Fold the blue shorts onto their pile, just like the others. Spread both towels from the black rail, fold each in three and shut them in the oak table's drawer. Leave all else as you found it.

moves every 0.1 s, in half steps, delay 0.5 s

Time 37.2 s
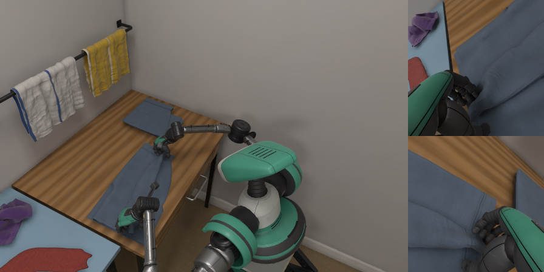C542 R471769501509599494419511557045t515517624i521577625m504577625r487577622l473579609e566738520 L454771404515599496595485474045t515483624i521423626m504423625r487423621l472421609e491738318

R518500491 L516500491
R518500491 L518498491
R516500491 L518498491
R516498493 L518500493
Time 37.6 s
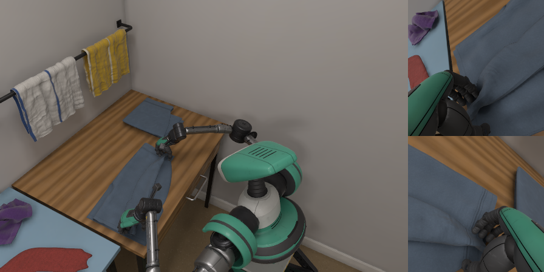C542 R474769499509599494419511557045t515517624i521577625m504577625r487577622l473579609e568739521 L457771402515599496595485474045t515483624i521423626m504423625r487423621l472421609e492737316

R516498493m500499501 L516500493
R512500495 L510498495
hold
hold
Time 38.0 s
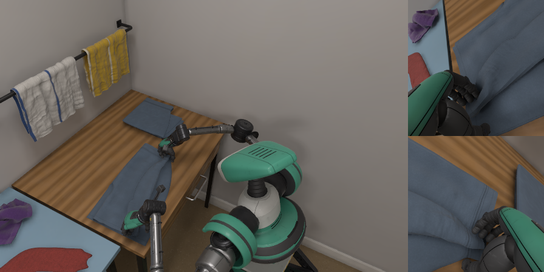C542 R478770497508599494419511557045t515517624i521577625m504577625r487577622l473579609e571739522 L461771401515599496595485474045t515483624i521423626m504423625r487423621l472421609e495736314

hold
R504500498 L506500498498500496500
R508498496m500500499 L514498493498500494500
R510498495 L516498493500502494500
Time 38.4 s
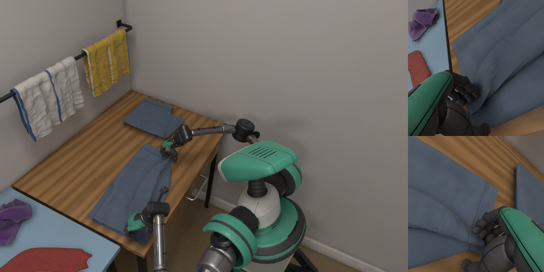C542 R481770496509599494419511557045t515517624i521577625m504577626r487577622l473579609e572740523 L463771399515599496595485474045t515483624i521423626m504423625r487423621l472421609e498735312

R510500495 L516498491500502496500
R510500495m499500500 L514498491498500494500
R510500495 L514498493498500494500
R510500495 L514498495498500494500
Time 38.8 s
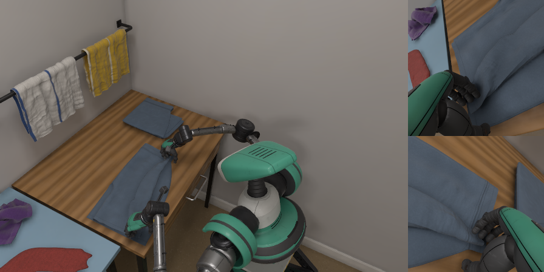C542 R481770496509599494419511557045t515517624i521577625m504577626r487577622l473579609e572740524 L464771399517598495595483474045t515483624i521423626m504423625r487423621l472421609e498735312

R510500495500500498500m501500500 L516498493498500494500
R510498493i500499500e504492502 L516498493498500494500
R510498493 L514500491498500494500
R512500495 L514500491500500492500
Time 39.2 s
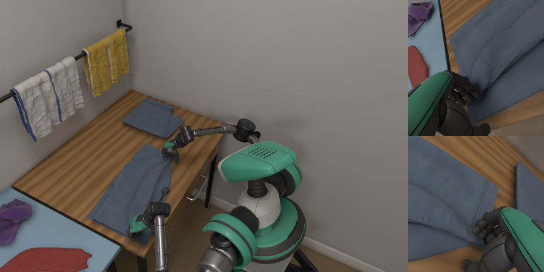C542 R483769495509599494419511557045t515517624i521577625m504577625r487577622l473579609e574740524 L467771397521598494594479474045t515483624i521423626m504423625r487423621l472421609e499734311

R512502495 L514500493500500492500
R510500495 L516498495498500492500
R510500495 L516498493498500494500
R510500495 L514500493498500494500
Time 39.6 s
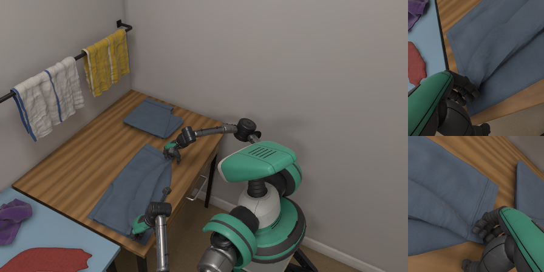C542 R485769494509599494419511557045t515517624i521577626m504577625r487577622l473579609e574739525 L471770396524597493593474474045t515483624i521423626m504423625r487423621l472421609e500734311

R508500496 L512500493498500494500
R506500498 L508500496
L504498498500500498500
hold
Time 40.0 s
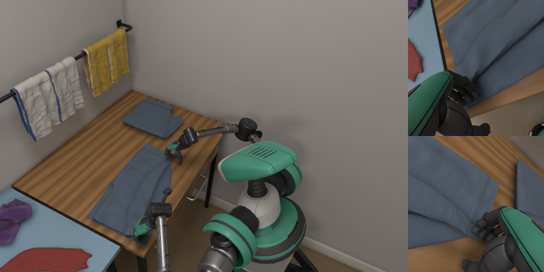C542 R487770493509599494419511557045t515517624i521577626m504577625r487577622l473579609e576739525 L474770394530595492592469475045t515483624i521423626m504423625r487423621l472421609e501733310

L500500500
R500496500 L500498500
R500484500 L498486500
R498472500498500498500 L496472502500500502500
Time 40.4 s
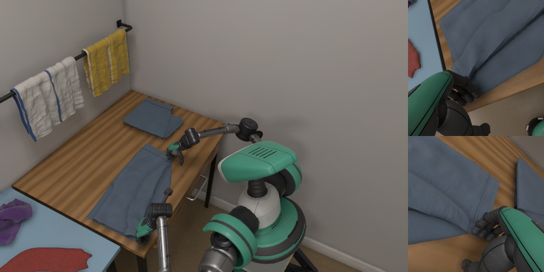C542 R489770492509599494419511557045t515517624i521576626m504577625r487577622l473579609e577739526 L476770393533594491591466475045t515483624i521423626m504423625r487423621l472421609e502733309

R498466500 L496464502
R498468498498500496500 L494466506502500502500
R485476491496500494500 L479478525502496504500
R471486482494500492500 L465490548500494506500
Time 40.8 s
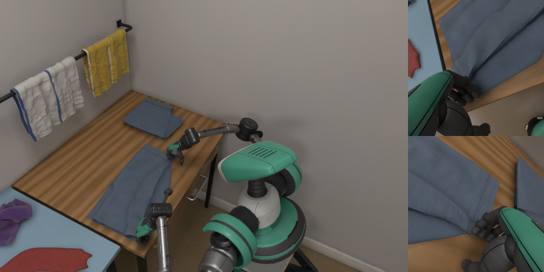C542 R489769493509599493419511557045t515517624i521576626m504577625r487577622l473579609e577739526 L476770393533594491590465475045t515483624i521423626m504423625r487423621l472421609e502733309

R461494480494500492500 L455496561500492506500
R461494480494500492500 L453498561502492506500
R465492478494500492500 L457496558502492506500e444522569
R467492478496500492500e460484468 L459496556500492506500
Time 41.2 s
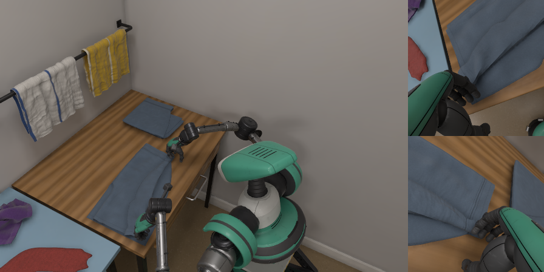C542 R488763492512599492419514557045t515517624i521576626m504577625r487577622l473579609e575737525 L475763394532595492591467475045t515483624i521423626m504423625r487423621l472421609e499734311

R471500478e469488474 L463502548500496506500
R477508477e479496481 L468512540
R481514477 L470516534
R483510479 L472512530
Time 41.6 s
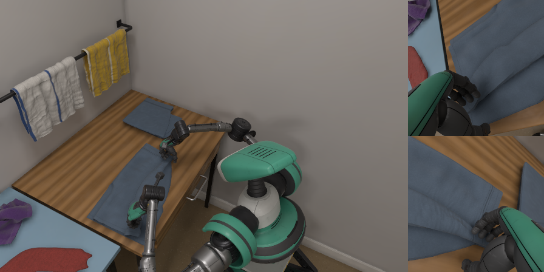C542 R480761488518597487420522556045t515517624i521576626m504577625r487577622l473579609e566735519 L465762407528596494594471480045t515483624i521423626m504423625r487423621l472421609e484741324

R489508489 L483508519
hold
hold
hold
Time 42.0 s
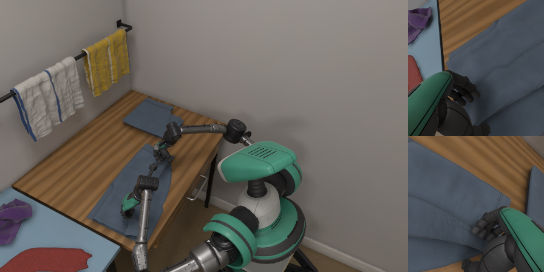C542 R475762483521597486421526556045t515517624i521576626m504577625r487577622l473579609e559733514 L457763417526596495595474483045t515483624i521423626m504423625r487423621l472421609e476744336

hold
R500506500 L498508500
R500514500 L496514502
R500518500 L496518502
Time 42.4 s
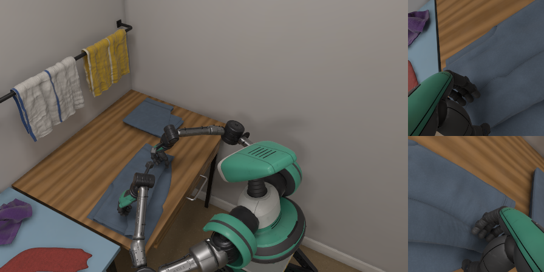C542 R473763480521597486421525556045t515517624i521576626m504577625r487577622l473579609e557734512 L454765421526597495595474483045t515483624i521423626m504423625r487423621l472421609e474745340

R500516500 L496516502
R500512500 L496514500
R500510500 L498510500
R500508500 L500508500
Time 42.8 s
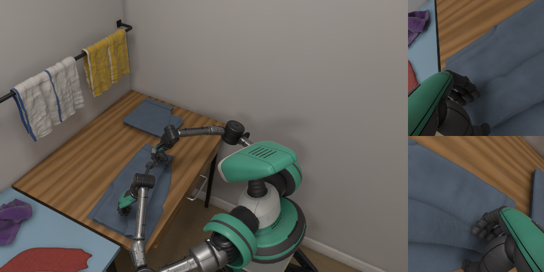C542 R473764481521597486421525556045t515517624i521576626m504577625r487577622l473579609e557734512 L454766421525597495595474482045t515483624i521423626m504423625r487423621l472421609e474746340

R500508500 L502508500
hold
hold
hold
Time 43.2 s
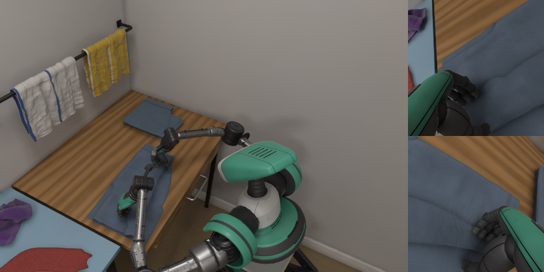C542 R472767481521597486421525556045t515517624i521576626m504577625r487577622l473579609e557736512 L453770421526597495595474483045t515483624i521423626m504423625r487423621l472421609e475747340

hold
hold
R502500498
R502502498 L500500500
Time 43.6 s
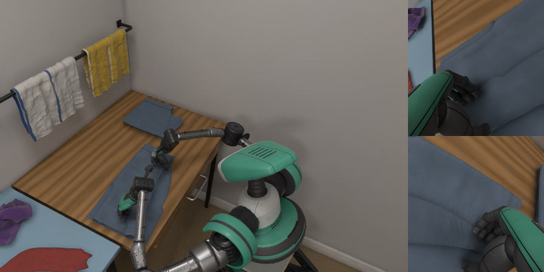C542 R472769481521597486421525556045t515517624i521576626m504577625r487577622l473579609e557737512 L453771421525597495595474483045t515483624i521423626m504423625r487423621l472421609e475747339

hold
R500502500 L502502500
hold
R502502500
L500502500
R502502500
Ri500501500
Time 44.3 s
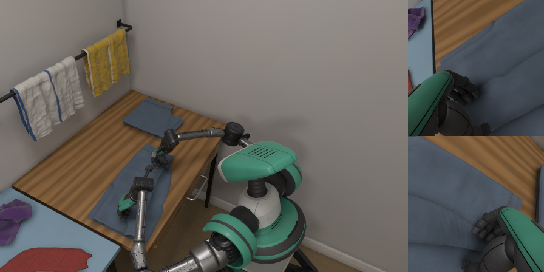C542 R472769480521597486421525556045t515517624i521576626m504577625r487577622l473579609e557737512 L453771421525597495595474483045t515483624i521423626m504423625r487423621l472421609e475747339

R500502498 L502500498
hold
L502502500
R502500500
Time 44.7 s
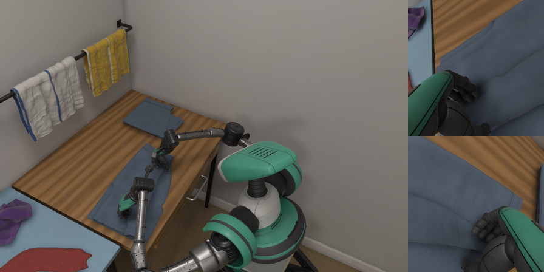C542 R473770480521597486421525556045t515517624i521576626m504577625r487577622l473579609e558737513 L453771421525597495595474483045t515483624i521423626m504423625r487423621l472421609e475747339

L502502500
R506500498 L506500498
R510500495m499500501 L512500493
R512500495 L514498493
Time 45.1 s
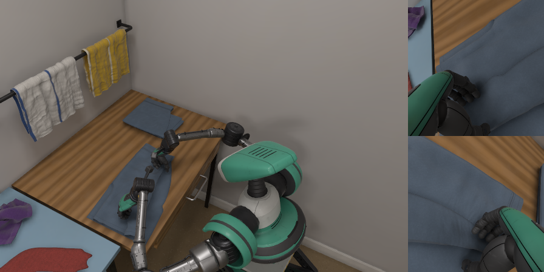C542 R473770480521597486421525556045t515517624i521577625m504577625r487577622l473579609e558737513 L453772421525597495595474483045t515483624i521423626m504423625r487423621l472421609e475747339

R510500495 L514498493
R510500495 L514498493
R512498495 L516498493
R512498493i500499500m500500499 L516498493
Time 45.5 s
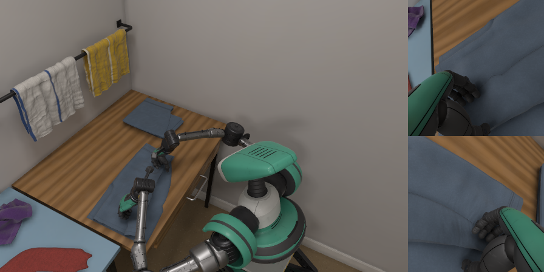C542 R473770480521597486421525556045t515517624i521577625m504577625r487577622l473579609e558737513 L453772421525597495595474483045t515483624i521423626m504423625r487423621l472421609e475747338

R512500493 L514498493
R510500495m501500499 L514498493
R510498495 L514498493
R512500495i501499500 L516498493
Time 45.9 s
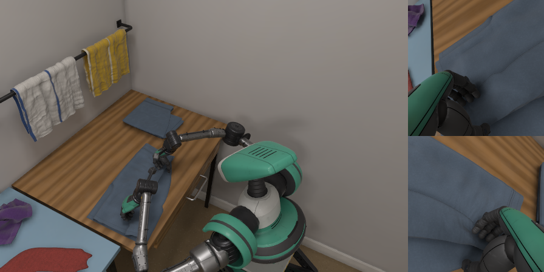C542 R475770479520597486421525556045t515517624i521577625m504577626r487577622l473579609e559738514 L456772419525597495595474483045t515483624i521423626m504423625r487423621l472421609e476747337

R512500495m500500501 L514500493
L508500496
R502500498
hold
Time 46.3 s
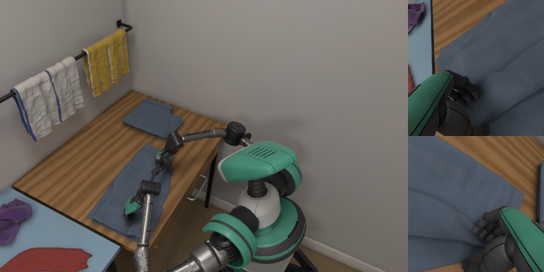C542 R477770478521597486421525556045t515517624i521577625m504577625r487577622l473579609e560738515 L459772418525597495595474483045t515483624i521423626m504423625r487423621l472421609e477746335

Ri499500500
Rm499500500 L502500500
R506500498 L508500498500500498500
R508500496 L516500493
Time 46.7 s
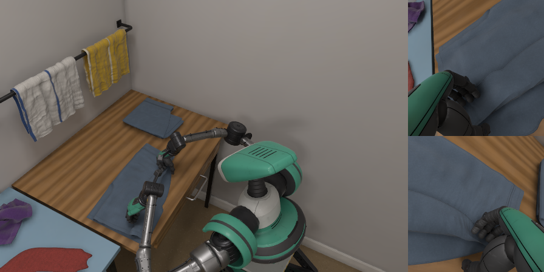C542 R479770477520597486421525556045t515517624i522576625m504577625r487577622l473579609e561738516 L462772417525597495595474483045t515483624i521423626m504423625r487423621l472421609e478746333

R510500495 L518500491500500498500
R512500495m500500499 L518500491500500498500
R510498495i500501499 L518498491
R510498495 L518498491500500498500
R510500495 L518498493500500496500
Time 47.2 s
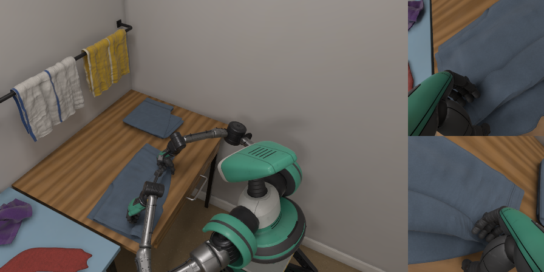C542 R480770477521597485421525556045t515517624i521576625m504577626r487577622l473579609e561738516 L463772416526596495595473483045t515483624i521423626m504423625r487423621l472421609e478746333

R510500495 L516496493
R510498495500500498500i500500501m501500501 L516496491
R510498493 L518498491500500498500
R510500493i500499501 L518498491
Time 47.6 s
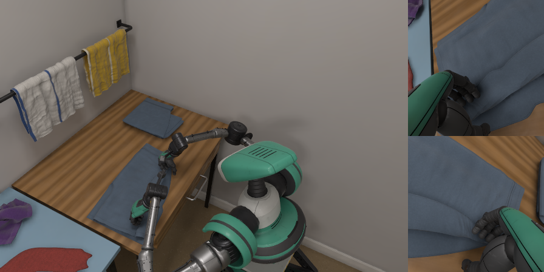C542 R482770476521597485421525556045t515517624i521577625m504577625r487577622l473579609e562738516 L467772414527596495595473483045t515483624i521423626m504423625r487423621l472421609e479745331

R510502495 L518496491498500498500
R510502495 L518496493498500498500
R510500495 L516498493500500496500
R510500495 L516498491
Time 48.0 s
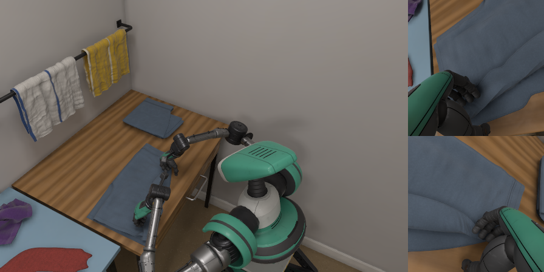C542 R484770475521597485421526556046t515517624i521578625m504577625r487577622l473579609e562739517 L470771413529596495594471483045t515483624i521423626m504423625r487423621l472421609e481744329

R510502495 L518498491500500498500
R510502495 L518496491500500498500
R510500495 L516496493
L510498495500500498500
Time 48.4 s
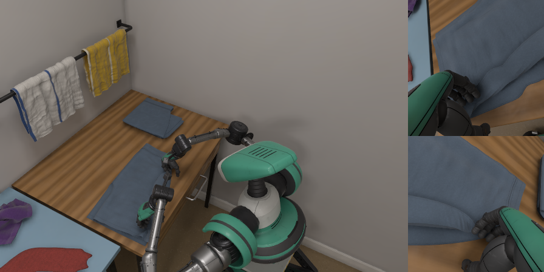C542 R486770474521597485421526556045t515517624i521577626m504577626r487577622l473579609e563739517 L474771411530595494594469483045t515483624i521423626m504423625r487423621l472421609e481743328

R502500498
hold
hold
R500484500498500500500 L500484500
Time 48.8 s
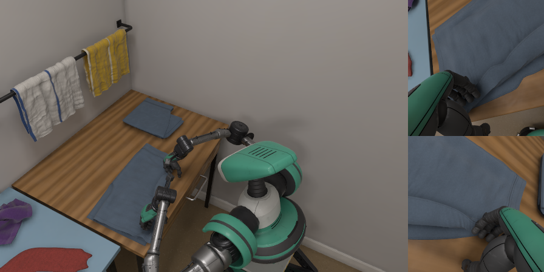C542 R488771473521597485421526556045t515517624i521577626m504577626r487577622l473579609e564739518 L478770409532595495593468483045t515483624i521423626m504423625r487423621l472421609e483742326

R500470500 L502470500498500500500
R500464500 L502464500
R498466498e498470496 L496464498
R487476483500492500500e491464490 L477464487500508502500
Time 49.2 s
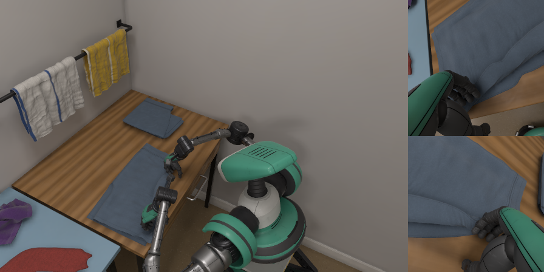C542 R489771473521597485421526556045t515517624i521577626m504577626r487577622l473579609e564739518 L478770409532594495593467483045t515483624i521423626m504423625r487423621l472421609e483742325

R476490465498482500500e481476481 L461462476500514504500
R472496455498476500500 L450460469502516504500
R472496455500476500500 L448460469502518504500
R472498455500478502500 L448462469502518506500
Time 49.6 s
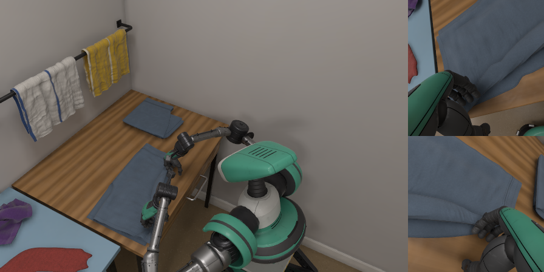C542 R488765473522596485421526556045t515517624i521577626m504577626r487577622l473579609e564738518 L478764409532595494593467483045t515483624i521423626m504423625r487423621l472421609e482742328

R470498458500478502500 L448460469500516506500
R470496456498476502500 L450460469500516506500
R472496459498478500500 L452462473502516506500
R485498475500488500500 L471476482502510504500
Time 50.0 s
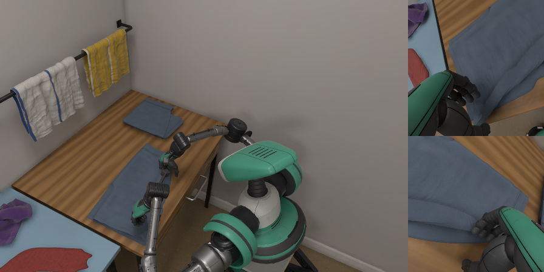C542 R484762465524596487414527544045t515517624i521577626m504577626r487577622l473579609e560732514 L470756404530595492591469474045t515483624i521423626m504423625r487423621l472421609e484740325

R495498490500496502500
hold
L502500502
hold
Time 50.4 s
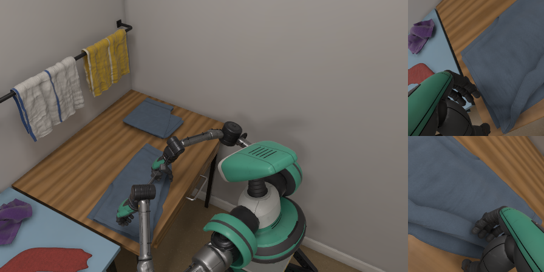C542 R477762456525596491408527529045t515517624i521577626m504577626r487577622l473579609e553732508 L458748397525596489588473462045t515483624i521423626m504423625r487423621l472421609e486738322

R500500500
R496502494500498500500
R491508486500492500500
R487510481500488500500
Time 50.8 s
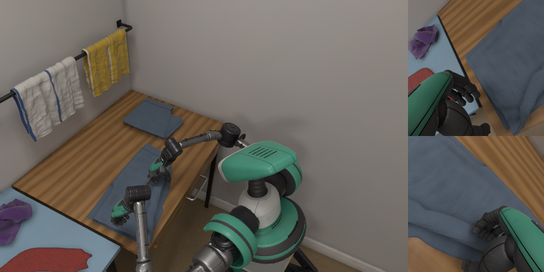C542 R476762454525597492407526525045t515517624i521577626m504577626r487577622l473579609e551732505 L456746396523597489587474459045t515483624i521423626m504423625r487423621l472421609e487738322

R485512479500488500500
R485512477500488500500
R485512477502488500500
R489512483502490500500
R496512492e496498496
